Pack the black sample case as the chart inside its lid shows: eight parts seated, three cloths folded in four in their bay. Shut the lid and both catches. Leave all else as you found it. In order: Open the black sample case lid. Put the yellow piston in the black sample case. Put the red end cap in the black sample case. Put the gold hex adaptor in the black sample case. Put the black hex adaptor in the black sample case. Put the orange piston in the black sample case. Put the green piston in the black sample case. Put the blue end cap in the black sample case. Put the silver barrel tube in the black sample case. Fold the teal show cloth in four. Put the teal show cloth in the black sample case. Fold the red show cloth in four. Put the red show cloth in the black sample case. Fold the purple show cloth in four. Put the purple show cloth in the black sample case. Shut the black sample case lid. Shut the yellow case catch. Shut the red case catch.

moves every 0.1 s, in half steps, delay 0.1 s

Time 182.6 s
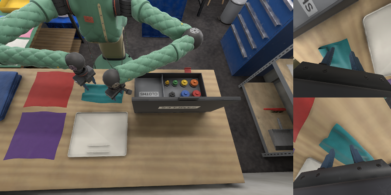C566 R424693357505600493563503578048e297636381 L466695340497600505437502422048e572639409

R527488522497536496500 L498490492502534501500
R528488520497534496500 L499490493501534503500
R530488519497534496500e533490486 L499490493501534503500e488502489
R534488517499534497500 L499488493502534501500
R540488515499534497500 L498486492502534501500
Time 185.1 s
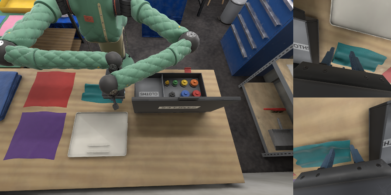C566 R466697360499600494600500498048e340634369 L467689333500599512400500498048e566640403

R498530503507506499500 L498496503
R499518502504504500500 Le494502494
R497510501
R497508501
R496506503
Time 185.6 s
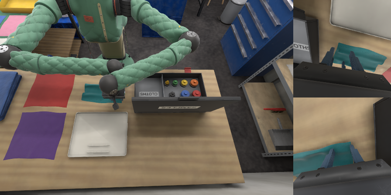C566 R466705361500600500600500493048e341639368 L467689333500599512400500498048e567640403

R499504502
hold
hold
hold
R499502502500500500492
hold
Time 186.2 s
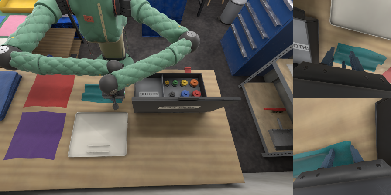C566 R466706361500600500600500493048e340640368 L467689333500599512400500498048e567640403

hold
R498502503500500500492
hold
R496502503500500500492
hold
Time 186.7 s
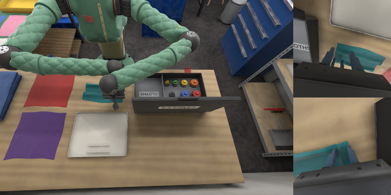C566 R466706361500600500600500493025e340640368 L467689333500599512400500498048e567640403

R497502501500500500492
hold
R499502502499500502492
hold
R499502502500500500496
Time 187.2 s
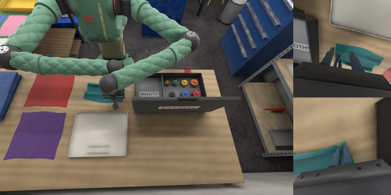C566 R466706361500600500600500493009e340640368 L467689333500599512400500498048e567640403

hold
R499502502500500500497
hold
hold
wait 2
R499500502491498500500 L498504503
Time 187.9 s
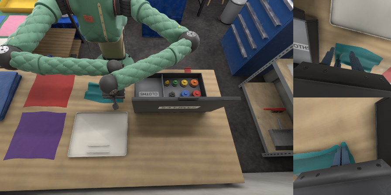C566 R466706361500600500600500493002e340640368 L467689333500599512400500498048e567640403

R499498502483494502500 L498512508497500501500
R498496503478494502500 L496526511496500500500
R498496503479494500500 L497536514496500500500
R497496501487496499500 L494542515496500500500
L494542515493500501500e505520503
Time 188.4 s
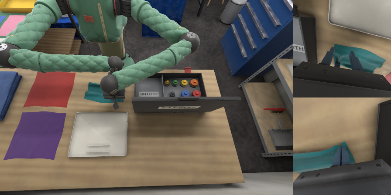C566 R466706361500599487600500497002e341637368 L466695335500599510400500498048e568643404

L495536513493500501500
L498530512
L497520510
L497512505498500499500
L498506503
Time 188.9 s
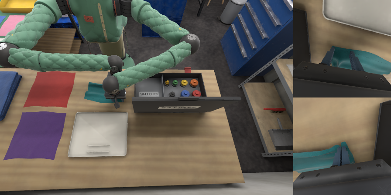C566 R466706360500599485600500498002e341636368 L466704338500600506400500498048e570646405

R498498503 L498506503
L499506502
L497504501
hold
hold
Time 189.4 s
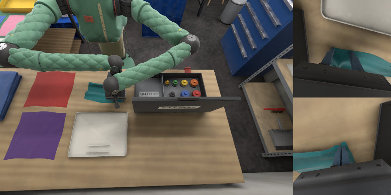C566 R466706361500599485600500498002e341636368 L465706338500600506400500498048e570647405

hold
L499500502500500500492
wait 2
L499500502500500500492
L499500502500500500492
L498500503500500500492
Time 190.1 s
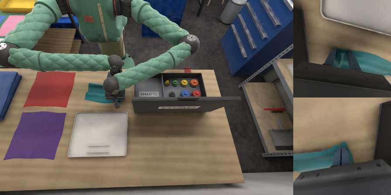C566 R466706361500599485600500498002e341636368 L466706338500600506400500498032e570647405

L498500503500500500492
L499500502500500500492
L499500502500500500492
L499500502498500499492
L498500503498500499493
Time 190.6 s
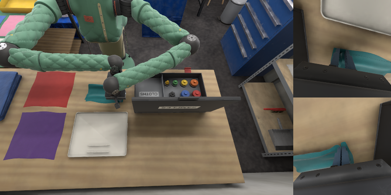C566 R466706361500599485600500498002e341636368 L466706338500600505400500498013e570647405

L496500503500500500494
hold
L499500502500500500497
hold
hold
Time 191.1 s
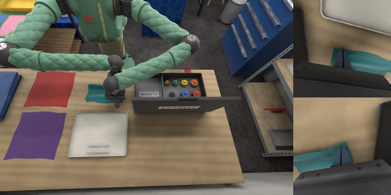C566 R466706361500599485600500498002e341636368 L466706338500600505400500498002e570647405

hold
hold
R499502502509504500500
R499504502519508499500
R499504502516506500500
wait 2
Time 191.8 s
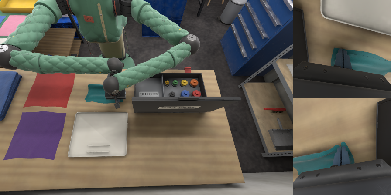C566 R466706361500600494600500494002e341639368 L466706338500600505400500498002e570647406

hold
R497500501500500500540 L499500502500500500540
R497500501500500500540 L499500502500500500540
R499500502500500500540 L499500502501500498540
R499500502498500499525 L499500502501500498540
hold
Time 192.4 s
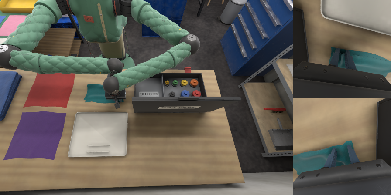C566 R466706361499600494600500494042e341639368 L466706338500600505400500498029e570647405

hold
hold
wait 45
R501490503 L497490501
R497480505 L496478500
R483464506e489486503 L483462497
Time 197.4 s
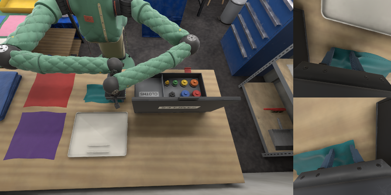C566 R466705361500600494600500494048e340639368 L466706338500600506400500498047e570647405

R465454510500498500500e471480507 L466452495
R446456511e454484509 L447454493e460482469
R434466511e443492512 L436466492e452488459
R432474510502500501500e440496512 L434474491e447490459
R434476511502498501500e442498513 L436476492e448492462
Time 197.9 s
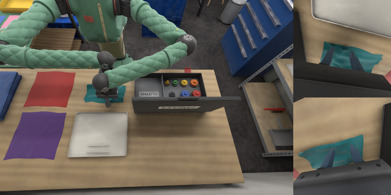C566 R454696363500600494600500495048e330633371 L454696336500600505400500498047e563642400

R444478510 L445476492
R454480509 L455478495
R468486507 L470486497
R479490504 L480492498
L491494500
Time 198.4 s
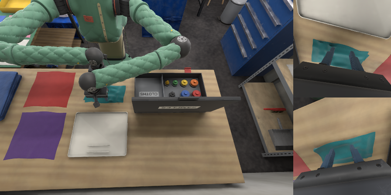C566 R442692364500600494600500496048e318631374 L443692333500600506400500498047e553639393

R496496503
hold
hold
R499512502503498499500 L498512503497500501500
R500528500504498500500 L500530504496500500500
R503548499505498498500 L503548504496502500500
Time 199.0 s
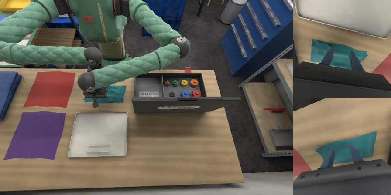C566 R442693364500600495600500496048e317632374 L442692333500600505400500498047e553640392

R504554497505496498500 L503554504493502501500e503528499
R503546499505496498500 L503546504e503524499
R502528501504498500500 L500528504496502500500e499520497
R499516502 L498514503e495514497
R499512502e501514498 L499512502
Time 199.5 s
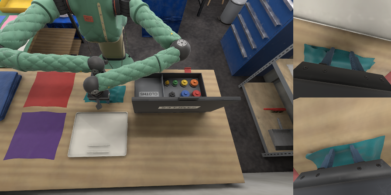C566 R443704364500600500600500499048e318640373 L443704334500600501400500499047e554645393

R497506501 L499508502
R499500502 L499500502
hold
R499500502
hold
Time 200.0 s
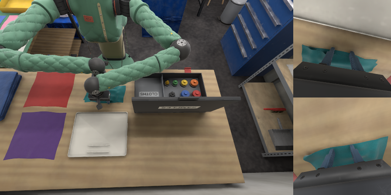C566 R443706364500600500600500499048e318640373 L443706334500600500400500500047e555645393

hold
R499500502500500500492 L497500501500500500492
hold
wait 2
R499500502500500500492 L499500502500500500492
hold
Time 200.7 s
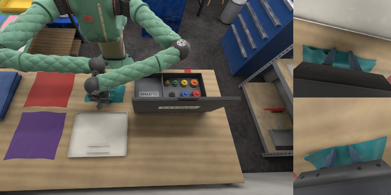C566 R443706364500600500600500499033e318640373 L443706334500600500400500500032e554645393

R496500503500500500492 L499500502500500500492
hold
R498500503500500500492 L499500502500500500492
R499500502
R499500502500500500492 L499500502498500499493
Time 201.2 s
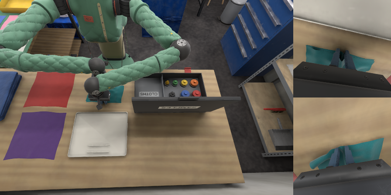C566 R443706364500600500600500499018e318640373 L443706334500600500400500500016e555645393

hold
R498500503500500500495 L499500502500500500497
hold
R498500503500500500497 L500500500500500500497
hold
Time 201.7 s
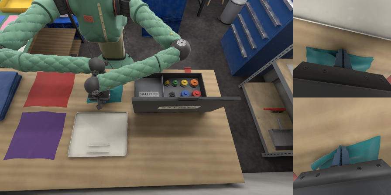C566 R443706363500600500600500498002e318640373 L443706334500600500400500500001e555645393

hold
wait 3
R498492503500496500500 L499490502498498499500
R498480503500492500500 L499478502500496500500
R498460503 L497458501
R498444503 L497444501
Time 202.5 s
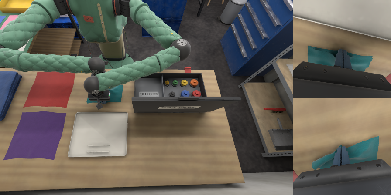C566 R443704363500600500600500502002e318640373 L444704334500600501400500498001e555644393

R498438503 L497436501
R500436504 L499434502501500498500
R499436502500500500500e503472504 L497434501
R499436502e504468505 L497434501
R499436502498500499500 L497434501
